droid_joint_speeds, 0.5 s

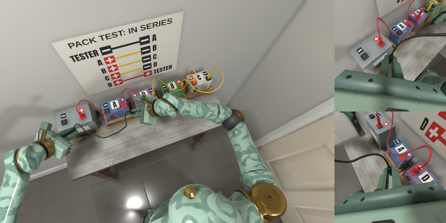R joints 88 20 -60 100 -140 85 -23, 591 44 166, 38 59 -71, 91 -39 16, 11. L joints 96 72 -67 106 -100 71 -42, 589 295 184, 50 -49 -72, -79 -61 -13, 10. Torso joints 194. Base. Camera 255 54 922, 36 -17 -92, -36 -93 4

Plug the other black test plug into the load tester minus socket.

[-0.36, -0.47, 0.16, -0.24, -0.53, -0.49, 0.57, 1.00, -0.42, 0.24, 0.17, -0.09, 0.75, -0.82, -0.08, 1.00, 0.000, 0.000, 0.000, 0.000]
